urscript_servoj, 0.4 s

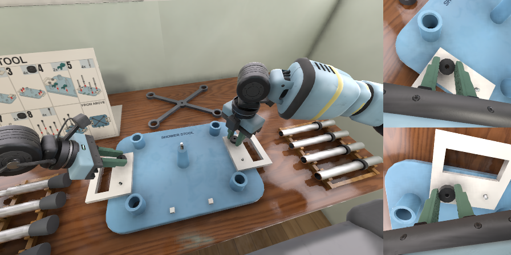R joints 119 49 -84 111 85 -93 -50, 503 -230 52, 0 -1 -100, -93 -37 1, 26. L joints 121 57 -96 119 -92 43 -8, 513 132 57, 23 -60 -77, -93 -37 1, 26. Torso joints 245. Base. Camera 239 -19 444, 66 -16 -74, -24 -97 0
servoj([2.0688, 0.8539, -1.4583, 1.9323, 1.4817, -1.6201, -0.8791]) # right
rq_move(195) # right
servoj([2.1196, 0.9869, -1.6686, 2.0715, -1.6013, 0.7485, -0.1378]) # left
rq_move(195) # left
set_torso([0.245])
set_base([0.000, 0.000, 0.0000])

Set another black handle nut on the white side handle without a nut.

servoj([2.0671, 0.8535, -1.4588, 1.9312, 1.4790, -1.6159, -0.8798]) # right
rq_move(255) # right
servoj([2.1200, 0.9866, -1.6685, 2.0713, -1.6006, 0.7497, -0.1382]) # left
rq_move(155) # left
set_base([0.000, 0.000, 0.0001])
